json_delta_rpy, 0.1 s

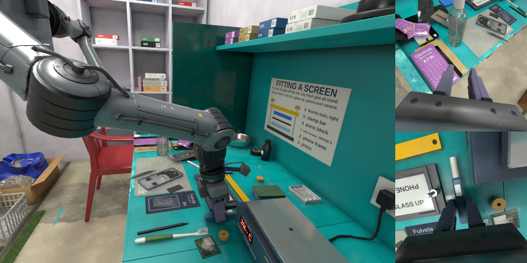R 589 -259 770, 19 1 -98, 3 -100 0, 25. L 308 320 885, 51 -53 -68, -72 -69 0, 32. Base. Camera 405 -738 1185, 22 92 -31, 98 -21 4

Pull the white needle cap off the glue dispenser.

{"right": {"position": {"x": -0.1, "y": 0.0, "z": 0.0}, "rotation": {"roll": 0.0, "pitch": -0.5, "yaw": 0.0}, "grip": 0.34}}
